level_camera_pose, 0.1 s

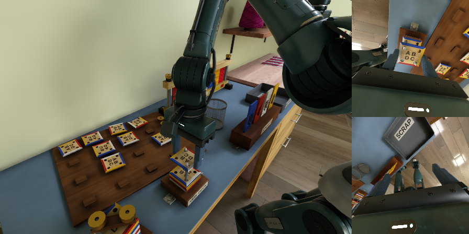R 517 138 782, 0 100 0, 96 0 29, 110. L 32 324 332, 0 100 0, -73 0 68, 58. Base. Camera 439, 1 53 84, 100 -2 0
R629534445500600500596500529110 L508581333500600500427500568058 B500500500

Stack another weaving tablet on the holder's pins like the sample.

L508585333500600500427500568048
